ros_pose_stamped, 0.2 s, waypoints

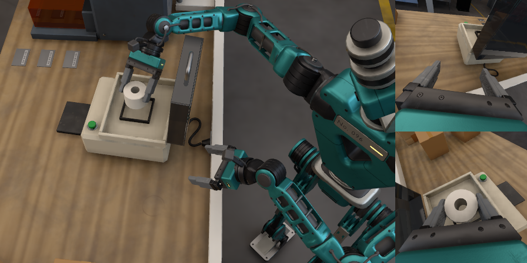R 386 -559 184, 72 27 -64, 34 -94 -1, 69. L 395 -259 166, 31 -82 -49, -93 -37 3, 94. Camera 849 173 1303, -38 -38 -84, -73 68 2
right_pose: {position: {x: 0.3857, y: -0.5587, z: 0.1840}, orientation: {x: -0.892, y: -0.157, z: -0.417, w: 0.077}}
right_gripper: {position: 0.0688}
left_pose: {position: {x: 0.3948, y: -0.2586, z: 0.1663}, orientation: {x: 0.718, y: -0.478, z: 0.411, w: 0.294}}
left_gripper: {position: 0.0940}

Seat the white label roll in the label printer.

right_pose: {position: {x: 0.3890, y: -0.5566, z: 0.1642}, orientation: {x: -0.892, y: -0.157, z: -0.417, w: 0.077}}
right_gripper: {position: 0.0589}
